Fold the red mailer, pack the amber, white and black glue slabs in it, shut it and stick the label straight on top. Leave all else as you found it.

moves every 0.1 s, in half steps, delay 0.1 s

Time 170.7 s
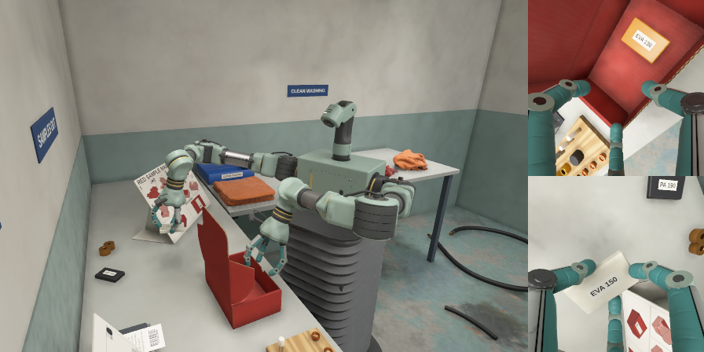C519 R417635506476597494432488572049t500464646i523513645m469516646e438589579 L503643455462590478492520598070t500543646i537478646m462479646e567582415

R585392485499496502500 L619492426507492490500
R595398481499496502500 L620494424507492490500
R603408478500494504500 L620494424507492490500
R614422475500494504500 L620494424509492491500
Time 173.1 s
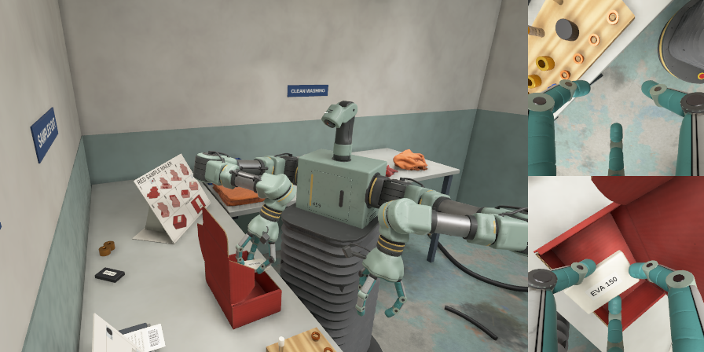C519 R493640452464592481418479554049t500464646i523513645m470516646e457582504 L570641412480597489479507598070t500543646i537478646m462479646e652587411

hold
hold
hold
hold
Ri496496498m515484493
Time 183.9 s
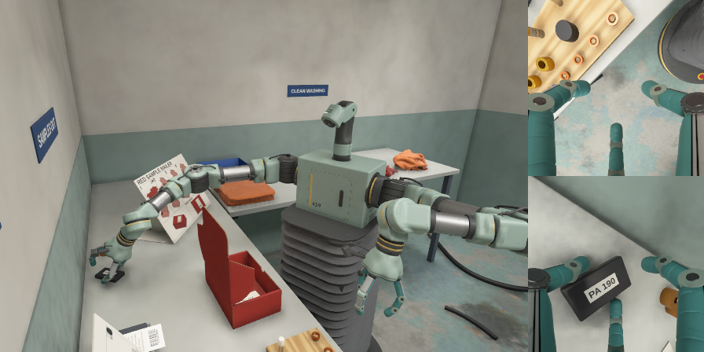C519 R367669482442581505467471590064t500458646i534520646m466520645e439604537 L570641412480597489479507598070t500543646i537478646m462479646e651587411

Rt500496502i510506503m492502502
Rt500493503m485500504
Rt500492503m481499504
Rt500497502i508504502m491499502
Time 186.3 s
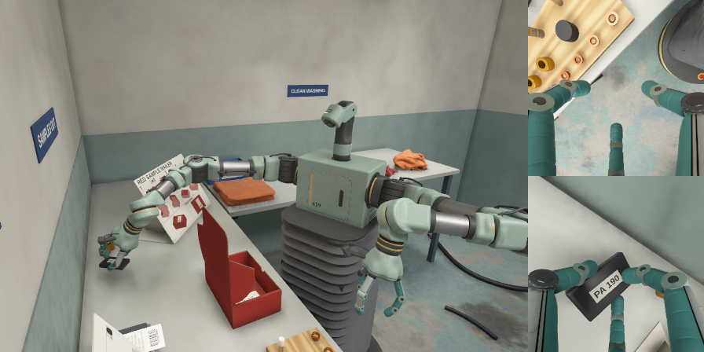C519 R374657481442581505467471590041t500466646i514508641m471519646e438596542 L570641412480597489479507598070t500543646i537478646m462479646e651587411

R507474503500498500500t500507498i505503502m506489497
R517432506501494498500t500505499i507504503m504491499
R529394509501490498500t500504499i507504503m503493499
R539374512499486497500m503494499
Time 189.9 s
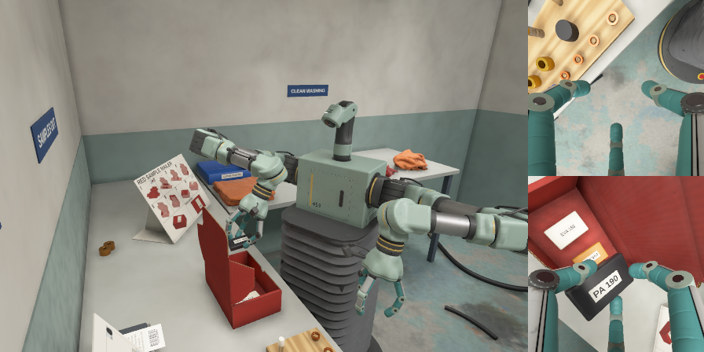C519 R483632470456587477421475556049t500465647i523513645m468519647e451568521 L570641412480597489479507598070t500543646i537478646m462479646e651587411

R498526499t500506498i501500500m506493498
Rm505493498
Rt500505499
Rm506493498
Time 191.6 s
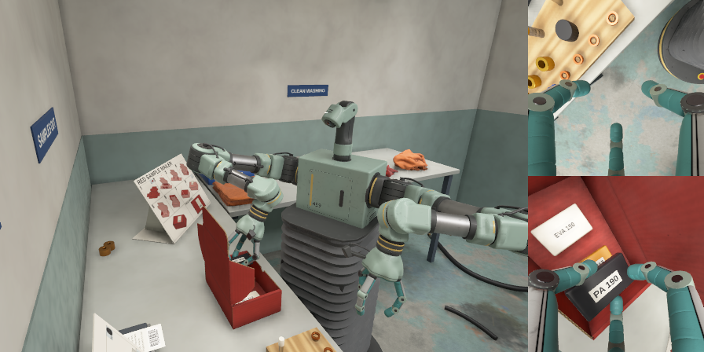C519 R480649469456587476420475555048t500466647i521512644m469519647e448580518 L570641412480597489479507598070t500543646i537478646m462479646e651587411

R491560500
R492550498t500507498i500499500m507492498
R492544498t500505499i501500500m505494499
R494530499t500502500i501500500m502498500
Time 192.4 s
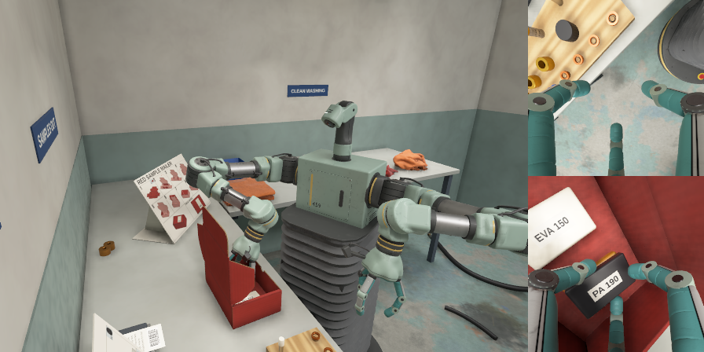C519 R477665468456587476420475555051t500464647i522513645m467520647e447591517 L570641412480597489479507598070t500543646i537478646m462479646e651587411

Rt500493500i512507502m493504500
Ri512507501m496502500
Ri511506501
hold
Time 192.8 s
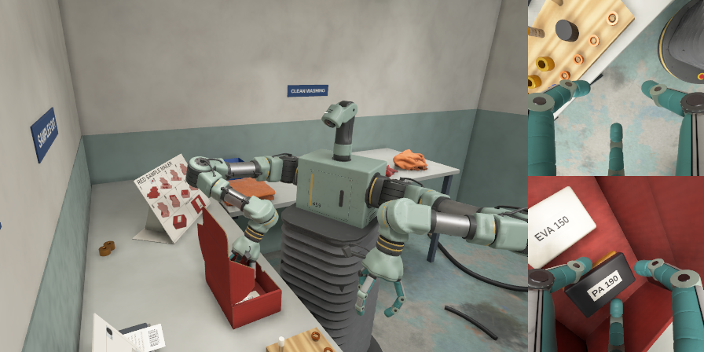C519 R477665468456587476420475555066t500458647i531518646m462523647e447591517 L570641412480597489479507598070t500543646i537478646m462479646e651587411

hold
Rm500499500
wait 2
R497484501
R498466499
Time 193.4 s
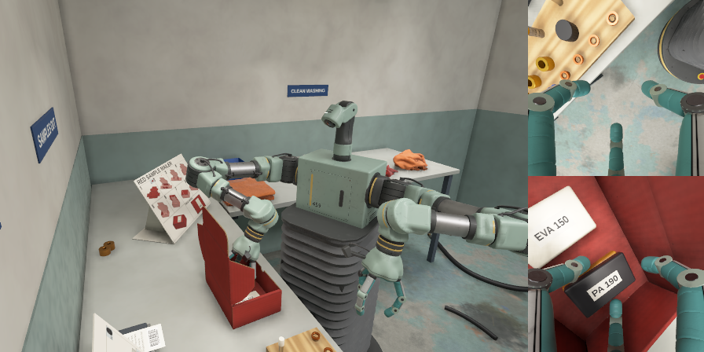C519 R477665468456587476420475555071t500456647i537522647m462522647e447591517 L570641412480597489479507598070t500543646i537478646m462479646e651587411

R499440502
R506420505
R517402510
R525400517e512438508
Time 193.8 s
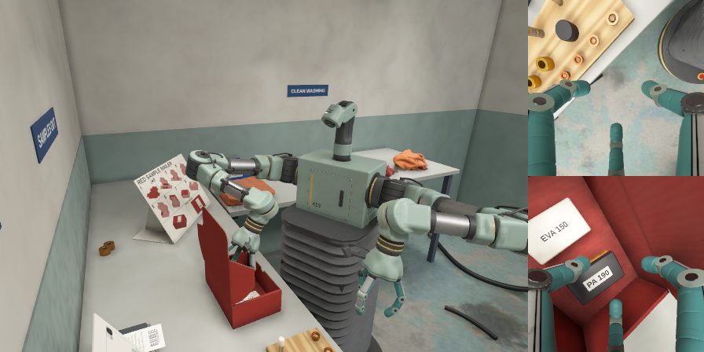C519 R477655468456587476420475555071t500456647i537522647m462522647e447585518 L570641412480597489479507598070t500543646i537478646m462479646e651587411

R522426515
R513458510
hold
hold
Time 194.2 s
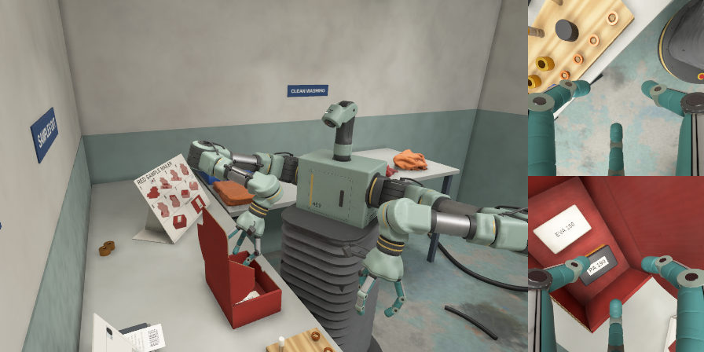C519 R481644470456587476420475555071t500456647i537522647m462522647e448576520 L570641412480597489479507598070t500543646i537478646m462479646e651588411

R499498502
hold
R501482503497506496500 L501496503502492501500
R504456506495516491500 L501496503505476503500
R506430510493524486500 L501494503507462503500
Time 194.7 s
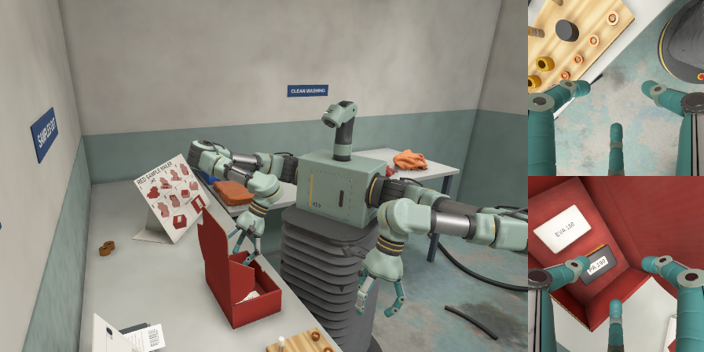C519 R481643470457587476421475556071t500456647i537522647m462522647e449576520 L570641412480597489478507597070t500543646i537478646m462479646e651588411

R507420512493530483500 L503492504509454504500
R506420516493530483500 L503490504509452504500
R503424517493530483500 L504490506508452506500
R501430521493532483500 L504488506508452506500
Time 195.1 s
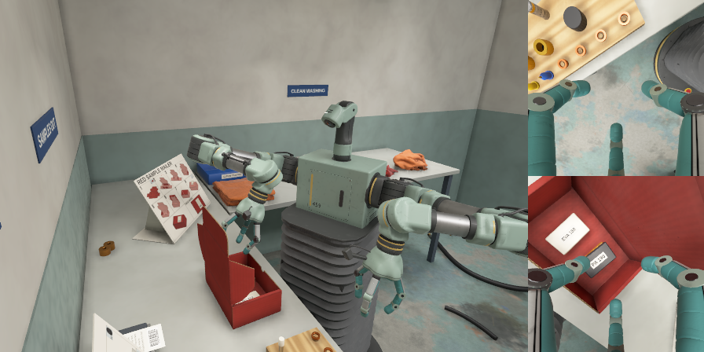C519 R482632471461590479428485568071t500456647i537522647m462522647e448571524 L570640412481597489456502590070t500543646i537478646m462479646e651588411

R502436523493532483500 L505486504510452507500
R501444525493532483500 L505484504511452505500
R501452527493530483500 L506482505511450505500
R498462528493530483500 L506480505509450504500
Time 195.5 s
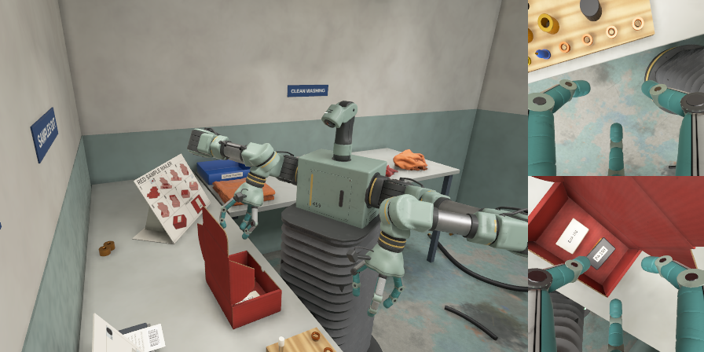C519 R482621474467592482441494580071t500456647i537522647m462522647e448567529 L571638413480597489433495574070t500543646i537478646m462479646e652588411

R497470530492530480500 L506480505509452504500
R495478533492530480500 L506480505509452504500
R494486537493530483500 L506478505508452506500
R493492543493530483500 L509476509508452506500
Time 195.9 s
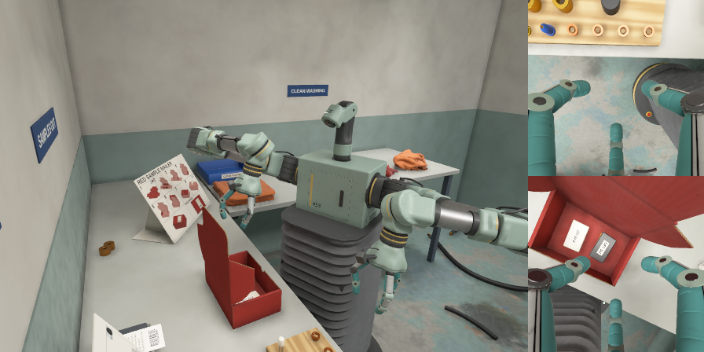C519 R482616479474595482455504589071t500456647i537522647m462522647e445567535 L572636413481597489415489552070t500543646i537478646m462479646e652588411

R489496550493532483500 L511470510508452506500
R483496558493532483500 L514466509511452505500
R478498565493532481500 L514462509511452505500
R470498568493530481500 L514460509511452505500
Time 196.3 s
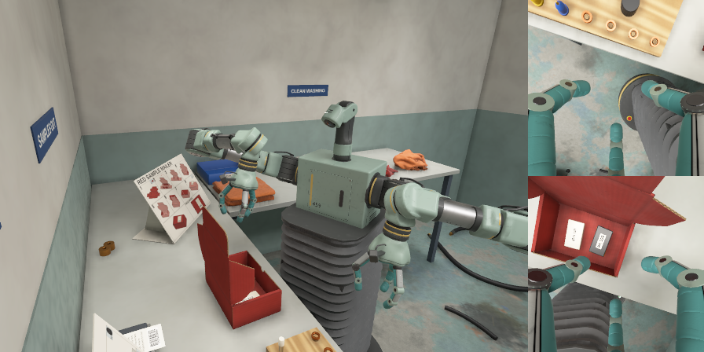C519 R481615486480596482473512596071t500456647i537522647m462522647e442571544 L574631414481597488405484525070t500543646i537478646m462479646e653588412

R465498570493530481500 L515460510509452504500
R456498570493530483500 L517456510509452504500
R450498572493530483500 L519454511509452504500e506480507
R440500571493530483500 L519450511510450507500
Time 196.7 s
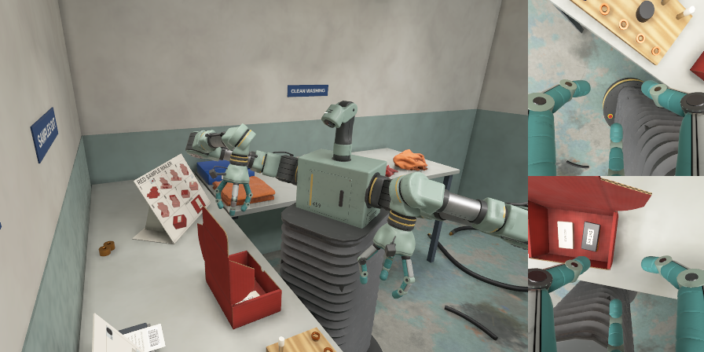C519 R475615497487597481492518598071t500456647i537522647m462522647e439577560 L576625415481597489402480497070t500543646i537478646m462479646e655586413

R431500567493530483500 L521448512508450506500
R437502554495526487500 L517456510509460504500
R459500531497516492500 L512472508505476503500
R482500514
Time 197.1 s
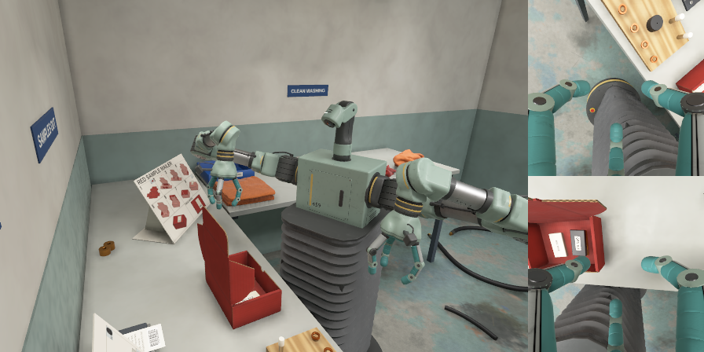C519 R464615508493597478510522597071t500456647i537522647m462522647e439584579 L579617417481597488408478469070t500543646i537478646m462479646e656583414

hold
hold
hold
hold
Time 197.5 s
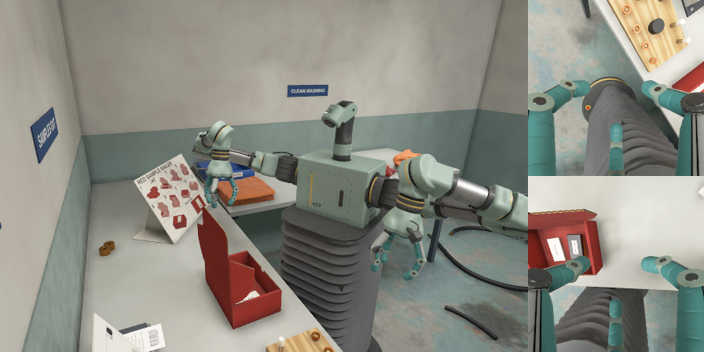C519 R462615510494597478514522597071t500456647i537522647m462522647e440585582 L580616417481597489409478464070t500543646i537478646m462479646e657583415

hold
hold
R504498500 L502498501
hold
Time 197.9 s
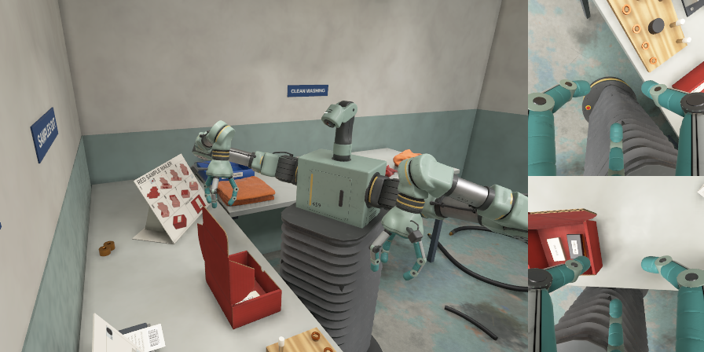C519 R462615510494597478514522597071t500456647i537522647m462522647e440585582 L580616417481597489409478465070t500543646i537478646m462479646e657583415

L504498502
hold
hold
hold
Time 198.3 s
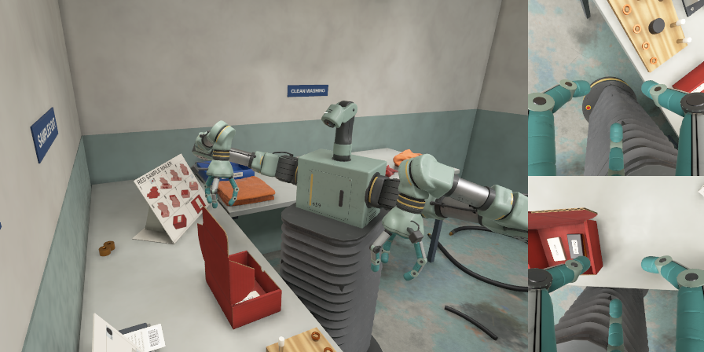C519 R462615510494597478514522597071t500456647i537522647m462522647e440585582 L580616417481597489409478465070t500543646i537478646m462479646e657583415

B500500499
B499503491
B498509477
B497515461
B496520447
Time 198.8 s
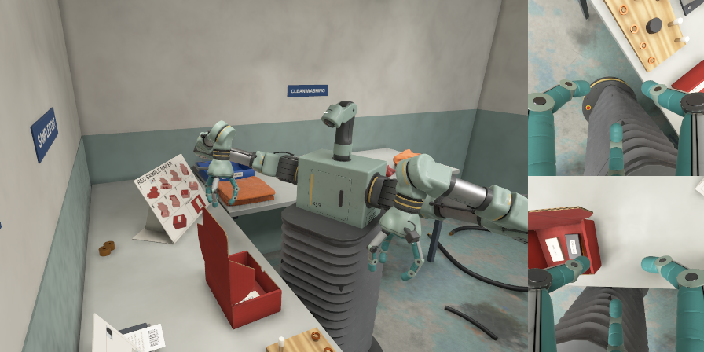C519 R463616513494597479516522596071t500456647i537522647m462522647e443585585 L578616417480598489408478467070t500543646i537478646m462479646e655583412

B496524437
B495526432
B495527431
B496525433
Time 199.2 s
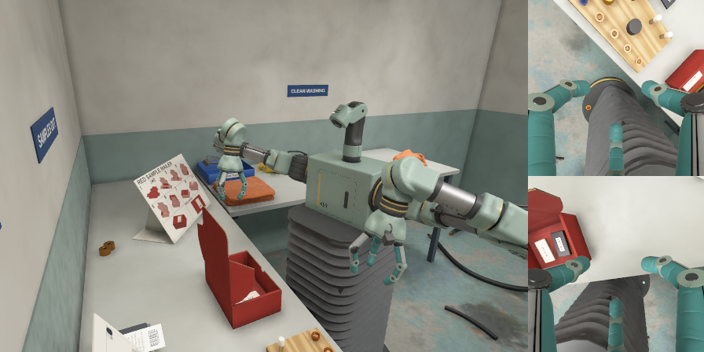C519 R470615528490597480533522592071t500456647i537522647m462522647e462585603 L566616413479597493404478484070t500543646i537478646m462479646e640583395

B496522440
R499498502 B497518452
B498512467
B499506484
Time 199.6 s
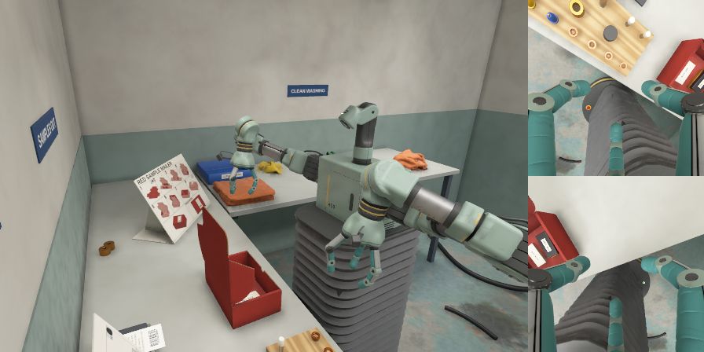C519 R479615542486597482549522584071t500456647i537522647m462522647e485585617 L553616411478597497402478501070t500543646i537478646m462479646e623583381

hold
hold
hold
hold
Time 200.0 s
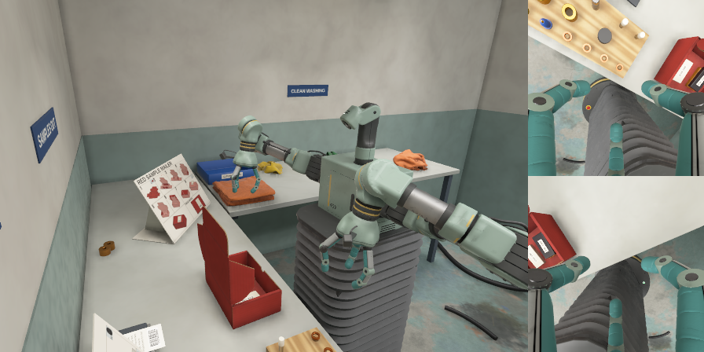C519 R480615544486597483551522583071t500456647i537522647m462522647e488585619 L551616412478597498403478504070t500543646i537478646m462479646e620583379

hold
R501496498498510490500m501500500 L501498498511490496500
R499496497495520478500 L498496499521480492500
R495496496493528468500 L494496499530472488500
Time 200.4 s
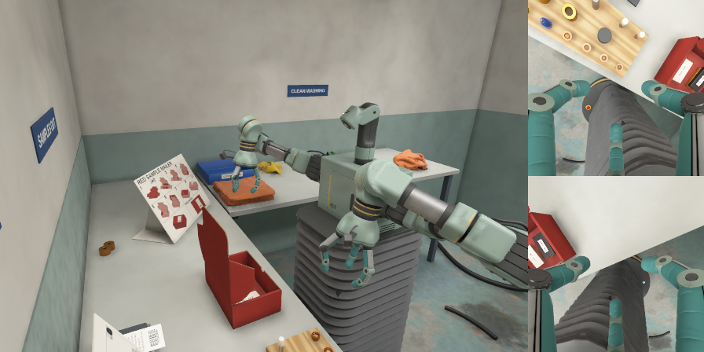C519 R480615544487598483552522582071t500456647i537522647m462522647e488585619 L551616412478598498402478503070t500543646i537478646m462479646e620583379

R493496492492530465500t500502500i499499500m502499500 L488496501533468487500i499501500m501500500
R491496487492532465500t500501500i500499500m501499500 L484494501535468488500t500496500i495503500m505502500
R491494482492532465500t500502500i499499500m502499500 L482494500535468488500t500500501i500501500m500499500
R490492480492532465500m500500499 L479492501535468488500t500496500i495503500m505502500
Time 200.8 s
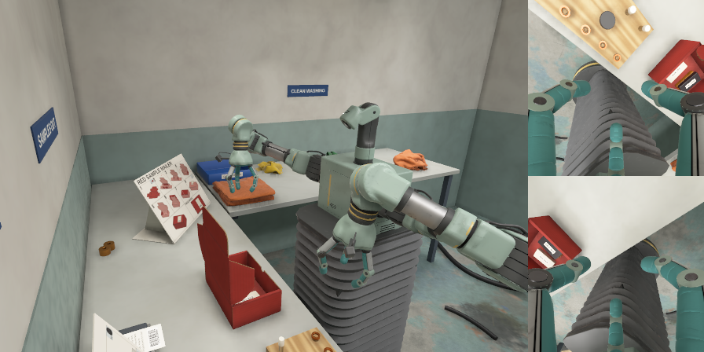C519 R479615543502598479568513572069t500457647i537521647m463521647e487587618 L549615412484598513402486483069t500543646i537479646m463479646e618584378

R489492477492530465500 L476492500533468487500t500501500i501499500m499500500
R487492476492530465500 L473490501532468489500
R484492473492530465500 L471490501532468489500
R483490470492532465500 L468490502534468490500
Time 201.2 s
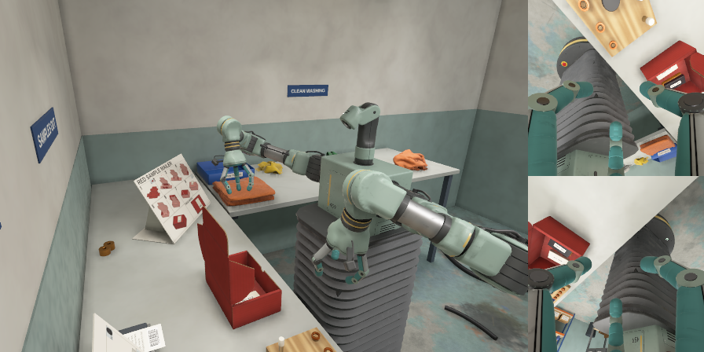C519 R478614539518595473582501558068t500458647i536521647m463521646e485589615 L545614412487595530407499464065t500541647i535480647m465480646e615586378

R484490468491532467500m501499501 L465490503535468488500t500499500m500500501
R482490467493530468500 L463490502535470488500
R481490465494530466500t500501500m500500501 L463488504533470487500i499501500m501500500
R480488464492530465500i499500500m501499500 L461488503532468489500t500496499i494503499m506503499
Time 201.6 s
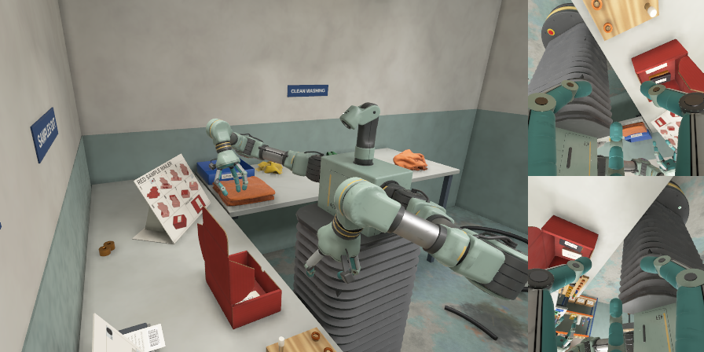C519 R475613533531588465589486543068t500458647i536521647m464521647e482591612 L539613413487588545416514448067t500541647i536479646m464480647e611588377

R481488460492532465500 L458488504532468489500t500499500i500501500m501500500
R478486454491532467500t500505499i495497499m506497499 L451486505535468488500t500496499i496503499m505503499
R474484443492532465500t500502500i497499500m503499500 L442484506535468488500t500500501i500500501m501500500
R467482434492530465500t500505499i495497499m505497499 L430482507535468488500m500500501
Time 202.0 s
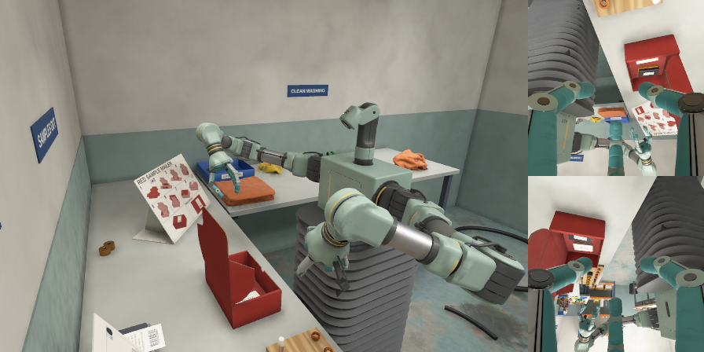C519 R472611526541579455591469527065t500460647i535520647m465520647e480594607 L532611414483579559428531438061t500539646i533481646m467481646e607590377

R464480427492530465500t500501500i499499500m501500500 L423480508534468490500m500500501
R464480423491532467500 L418478510534468490500t500496499i495503499m505503499
R463478420491532467500 L417476511532468489500t500499500i499501500m501501500
R462478418492532465500t500503499i496498499m504497499 L413476511533468487500t500495499i495503499m505503499
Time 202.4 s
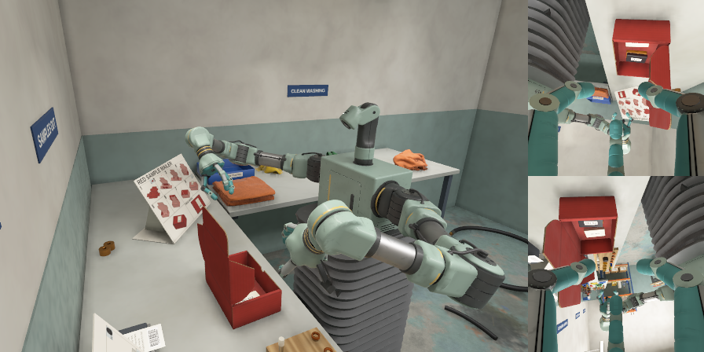C519 R466607514547568444586451513058t500463646i532518646m468518646e475597599 L519608415477568570442548434059t500539647i532481647m468482647e599593378

R458476411492532465500t500502500i498499500m502499500 L408474512535468488500t500498500i499500500m500500501
R456474406492532465500t500505499i494497499m506496499 L402474511534468490500t500497499i495503499m505503499e432508516
R454474401491532467500t500502501i499500501m501499501 L396474513534468490500t500498500i499500500m501500500
R452472395491532467500t500503499i496498499m505497499 L391470515532468489500t500497500i496503499m505503499
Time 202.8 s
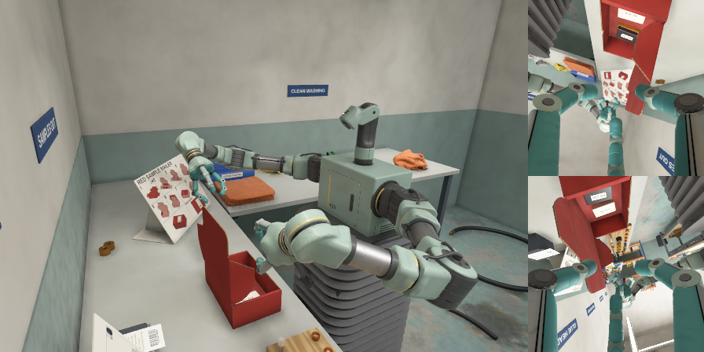C519 R458603499548556432576435501052t500465646i529517646m471517646e471600588 L503604417468555577459565436052t500535646i529483646m471483647e588595380

R453472398491530467500t500509498i489494497m511494497 L394470514532470489500t500499501i501500501m499499501
R466478426493522477500t500500501i500500501m499501500 L423478512523478493500
R483488461t500498501 L459488507i502499501
Rm493504502 L489494504
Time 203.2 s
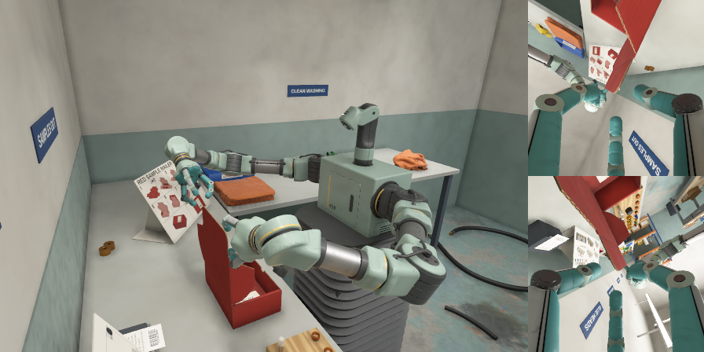C519 R450599482546544422562422492037t500472645i522513644m478513645e469601574 L485599419458544580473578443048t500533647i528484646m473484647e576595383

L501494503500498500500m499500500
hold
L504498502
R504500495t500502500i497498499m502499500 L499502506t500497499i497502499m504502499
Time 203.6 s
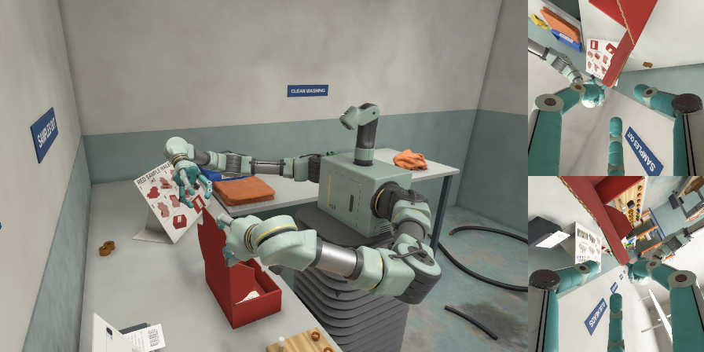C519 R450598480544542421561421492049t500467646i528516647m472516646e469601573 L484598419456543579475579444050t500533647i528484647m472484647e575596384

R510506487t500507498i491494497m508495497 L494506517t500493498i491505497m509505497
R516510481t500505500i496498500m504498500 L490510526t500495500i496502500m504502500
R519512478t500502499i497498499m503498499 L489512532t500494499i493504498m508504498
R520512476t500506498i492496497m508495497 L486512533501500498500t500500501i500500501m500500501
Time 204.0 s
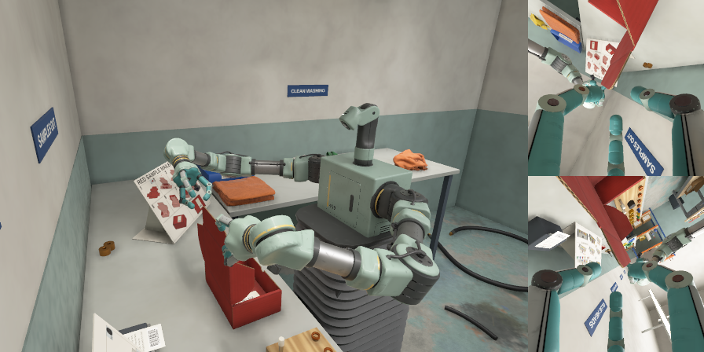C519 R450599478544542421561421492038t500472645i522513645m477514645e469602573 L482599421457543579475579444038t500528646i523487645m477487645e575596384

R521512475t500501501i500500501m500500501 L486512533t500498499i497502499m503502499
R518512476501500498500t500504500i495497499m505497499 L487512532t500493498i491505497m509505497
R518512476t500498502i502501503m498501503 L490514531t500497501i498501501m502501501
R520512476t500503501i498499501m502499501 L490512531i499500502m501501502
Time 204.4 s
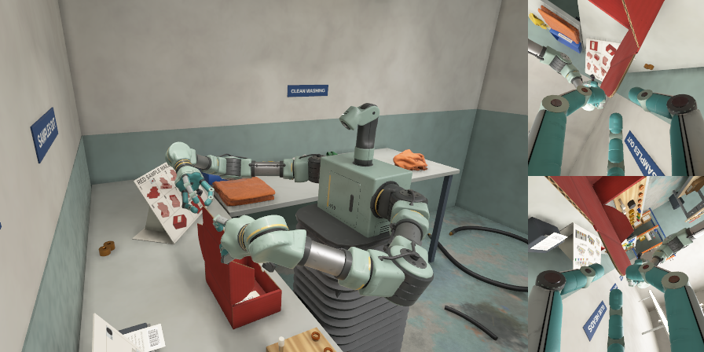C519 R453602474544542421561421492032t500475646i520511645m479512645e468604571 L480602426457543579476579444031t500525645i520489645m481489645e573598385

R521512475t500503501i498499502 L490512531t500499502i500500503m500500503
R518510480t500504500i497498500m504498500 L492508527t500496500m501501501
Ri498499499m502499499 Lt500494498i493504497m508504497
R506502496t500507497i491495495m509495496 Lt500497500i499501500m501500500
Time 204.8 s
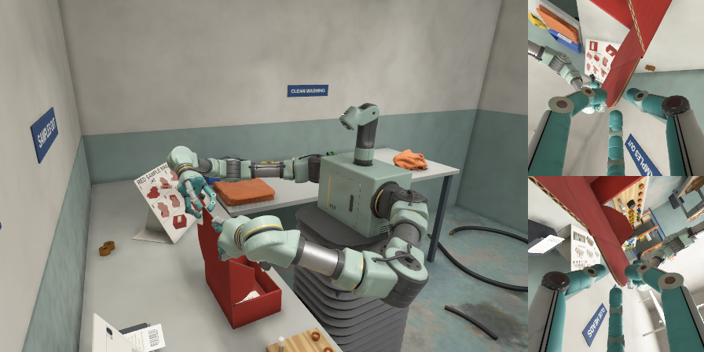C519 R456604470545542421560421491027t500478647i518510647m481511646e468606569 L478604431457543580476579444025t500522647i518490647m483490647e571600386

Rt500503500i499500500m501499500
Rt500504500i498499501m502499501 Lt500501501i501499501m499500501
L504498502t500495498i493504497m507505497
Rt500502499i497498499m503498499 Lt500498500i498501500m501501500
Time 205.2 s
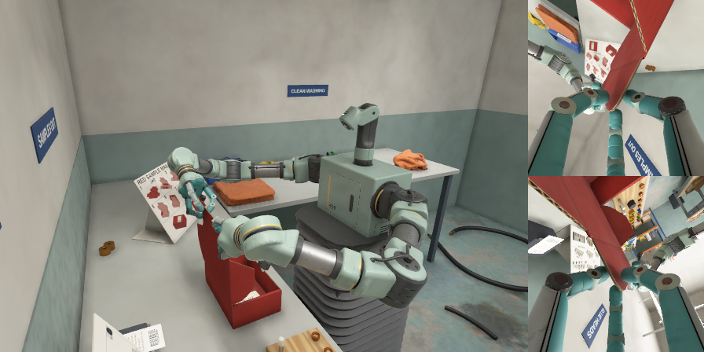C519 R457605469545542421560421491019t500482646i514508646m485509645e468607569 L477605432457543579476579444021t500519647i516491647m485491647e571600386

Rt500509496i488493494m512493494 Lt500495498i494504497m506504497
Rt500501500i497498499m502499499 Lt500500501i502499501m498498501
R504496502t500505498i493496496m506497497 Li502499501
Rt500507497i488493493m510495495 Lt500500501i500500501m501500500
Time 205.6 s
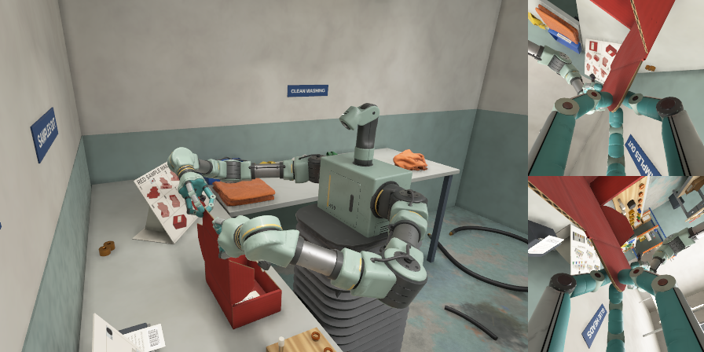C519 R457605469545542421560421491006t500488644i509505644m491505643e468607569 L477605432457543579476579444011t500515645i511494645m489494645e571600386

Rt500516491i480488485m519489487 L503498504t500493497i491505496m510505496
Lt500486493i482510490m518510490
Rt500508496i485492490m511497494 Lt500490495i487507493m513508493
Rt500506498i487493493m507500497 Lt500497499i494503497m506502497
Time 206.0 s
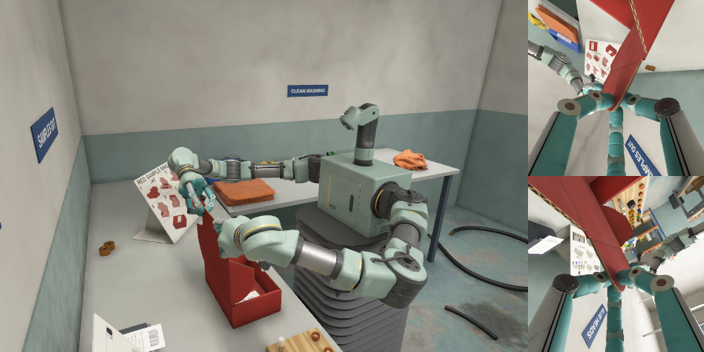C519 R457605469545542421560421491000t500491643i508504643m494501641e468607569 L477605432457543579476579444003t500511644i509495644m492497644e571600386

Rt500506497i487492492m508499497 Lt500497498i492504495m507502496
R503498504t500507497i486492491m509499496 L504496502t500492496i487507492m511505493
R505498503t500509496i484491490m511498495 Lt500492495i487508491m512505492
L505496503t500490495i485508491m513506492
Ri485491491m511495493
hold
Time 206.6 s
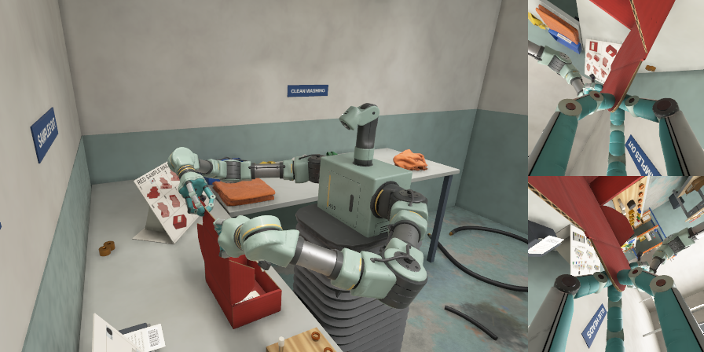C519 R457605469545542421560421491000t500491644i508505644m494502643e468607569 L478605432457543579476579444001t500509643i508495644m494499643e571600386

R505498503498500504500 L505498503500500504500
R513498506490500513500 L510500507495500515500
R519500511479498525500 L519500511490502531500
R526502515471498533500 L524502514486502542500
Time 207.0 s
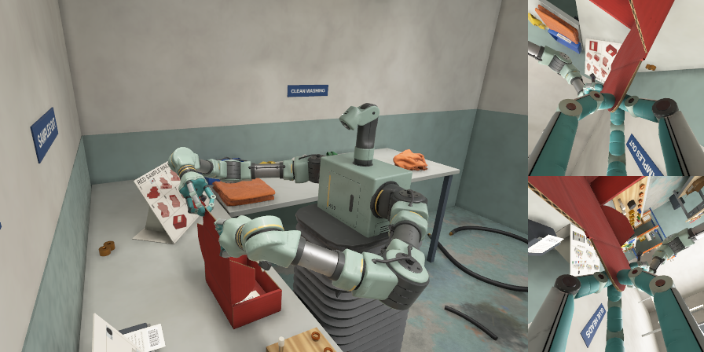C519 R457605470544542421562422493000t500491644i508505644m494501643e469607570 L478605432456542579474578444000t500509644i508495644m494499643e572601385

R528504516469498538500t500511493i483490488m514495491 L526504515484502548500i485509490m514506491
R526506515467498537500t500512492i481488486m517494488 L526506515484502548500
R526508515467498537500t500514491i480487484m519493486 L524506514484502548500t500489494i483511488m517507489
R521510512467496537500 L521510512486504549500t500487492i481513485m519508486
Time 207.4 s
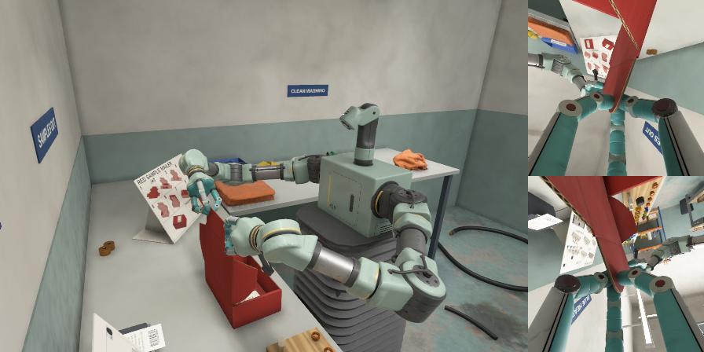C519 R461605472537536414576436505000t500492643i507505644m493501643e470614578 L482605434447536576455564438000t500508644i507494644m494499643e580606382

R515512510465494536500i481486485 L515514510488506548500t500486492i481514485m520508485
R510516507465490536500 L511516505490508548500i481515485m521509485
R509520504464490534500 L507520503490510548500t500486492m522508485
R507522503464488534500 L505522503490510548500
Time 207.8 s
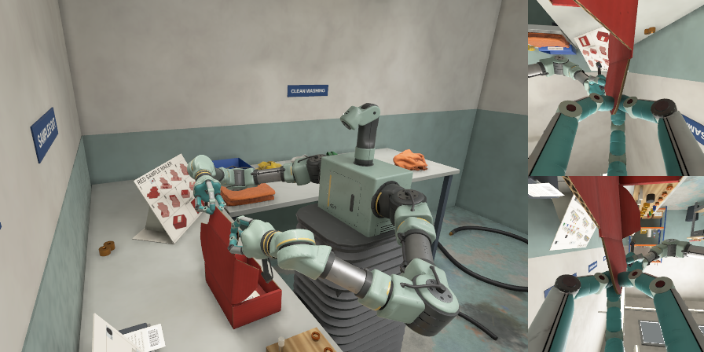C519 R464606473533526409588456519000t500493643i506506644m493501642e473622583 L485606436440526576438544436000t500507643i506494643m493499643e586614381

R505524503466488535500i484484486 L504524502488510548500i483516486
R505528503468488535500m521495486 L502528501487512547500i485518486
R504530502469488536500 L502530501485512546500m523508484
R505532503469488536500i486483487m522495486 L502530501485512546500
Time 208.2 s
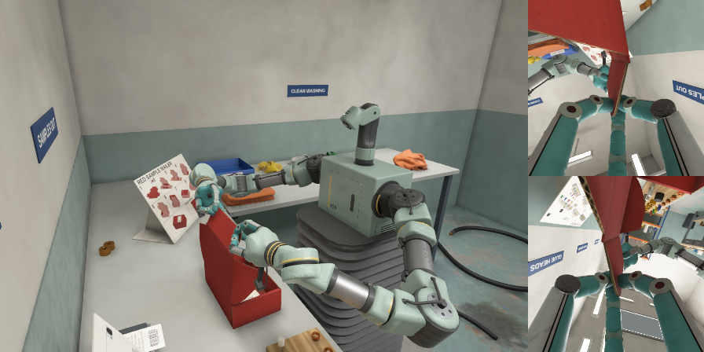C519 R465608474535514407593480532000t500492643i504507643m492500642e475630584 L486608436439514578424521438000t500507643i504492643m493499644e588623382

R505528503469488536500i485483486m521494486 L505528504485512546500
R507526503469488538500i484483485 L505526504483512545500t500486491i483518485m520509485
R507526503470488539500i483483485m518493487 L506524505483512545500
R507526503472488540500 L505524504480512546500
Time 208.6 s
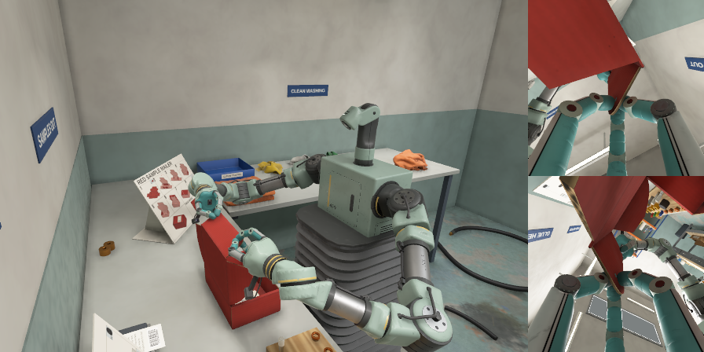C519 R466612474539506408592506539000t500492643i506506644m494501642e478638582 L487612437442506581418494443000t500508644i506494644m494499643e588631385

R505528503474490541500 L505524504478510545500
R505528503474490541500 L505524504478508545500
R505528503476492542500 L503524504478508542500
R504524502483492545500 L500522504471508537500
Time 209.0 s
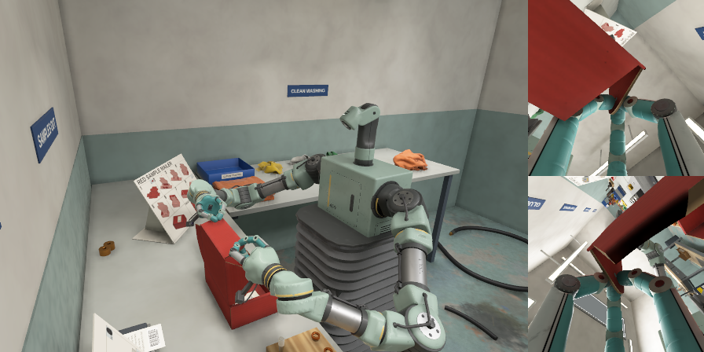C519 R467616475543501410585534541000t500492643i507505644m494500642e480642580 L488616437446501584421466449000t500508644i507495644m494499643e587637387

R500522500493494548500 L498518504464506529500
R498520499501496549500 L496516503458504524500
R497520496505498549500 L496514503454502522500
R497518496507500550500 L496514503455500521500i482517484
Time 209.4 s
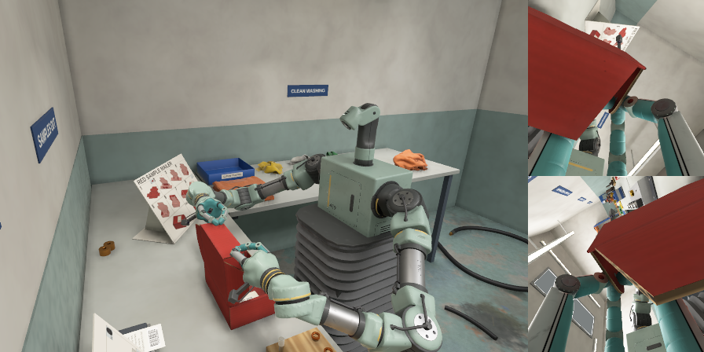C519 R467619475545507411571558540000t500492643i507505644m494500642e479642580 L488620437448507585428443461000t500508644i507495644m494500643e586637388

R497518496509502551500 L496512503455498521500
R497518496510506549500 L495512502455494521500
R495518496508510548500 L495510502453492520500i478513483
R496518494508512548500 L495512502454488518500
